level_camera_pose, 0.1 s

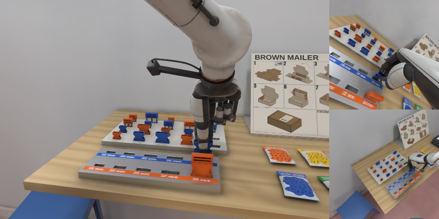R 96 246 524, 1 100 5, 21 -5 98, 8, tips 21 52 176, 34 82 178, 9 81 178, -14 60 80, -31 59 72. Base. Camera 318, 0 30 96, 100 1 0
R524561381501600505521495598008t500500500i500500500m500500500r500500500l500500500 B500500500

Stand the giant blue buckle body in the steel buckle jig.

R524562381501600504521496598000t501512496i499494498m500493497l501500500
